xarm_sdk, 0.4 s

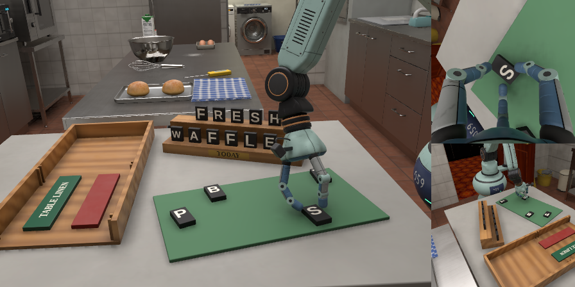R 383 99 41, -15 46 -87, 27 -83 -49, 47, tips 0 -31 147, 27 16 147, -28 15 147. Base. Camera 596 841 481, -2 -93 -37, -100 4 -4
arm.set_servo_cartesian([382.8, 98.7, 41.4, -151.0, 0.0, 18.1])
arm.set_gripper_position(280)
arm.move_thumb(0.0, -31.2, 146.8)
arm.move_index(27.0, 15.9, 146.6)
arm.move_middle(-27.6, 15.5, 146.6)
base.move(0.0, 0.0, 0.0)

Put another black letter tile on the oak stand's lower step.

arm.set_servo_cartesian([383.0, 98.8, 28.1, -151.0, -0.1, 18.1])
arm.set_gripper_position(286)
arm.move_thumb(0.0, -31.5, 146.1)
arm.move_index(27.9, 16.3, 146.4)
arm.move_middle(-27.6, 15.4, 146.6)
base.move(0.0, -0.2, 0.0)
